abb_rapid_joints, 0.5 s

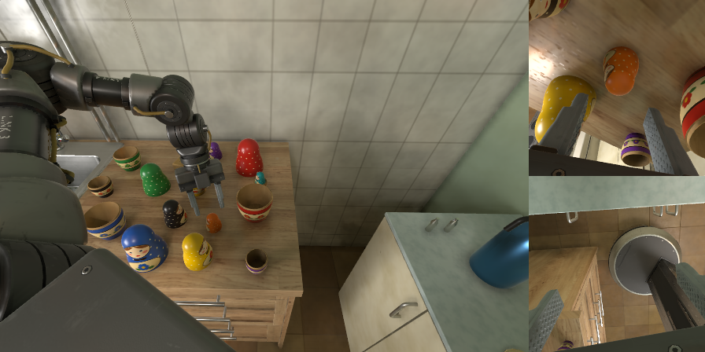R joints 146 39 -109 135 -70 42 -123, 355 -239 302, 0 0 -100, -78 -63 0, 110. L joints 119 64 -127 121 -68 24 20, 376 370 91, -19 -28 -94, 82 -58 0, 55. Torso joints 772. Base. Head 31 43. Camera 121 44 563, 63 38 -68, 51 -86 0
T_ROB_R: MoveAbsJ [146.3,38.5,-109.4,135.1,-70.3,42.3,-122.5], vmax, fine, tool0;
T_ROB_R: g_MoveTo 110.0;
T_ROB_L: MoveAbsJ [119.1,63.8,-127.2,121.1,-67.6,23.8,20.4], vmax, fine, tool0;
T_ROB_L: g_MoveTo 55.3;
Set_torso [772.1];
Set_base [0.0,0.0,0.0];
Set_head [30.9,42.9];

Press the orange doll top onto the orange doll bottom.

T_ROB_R: MoveAbsJ [146.3,38.5,-109.4,135.1,-70.4,42.3,-122.6], vmax, fine, tool0;
T_ROB_L: MoveAbsJ [117.9,63.9,-127.4,120.8,-67.0,23.1,20.0], vmax, fine, tool0;
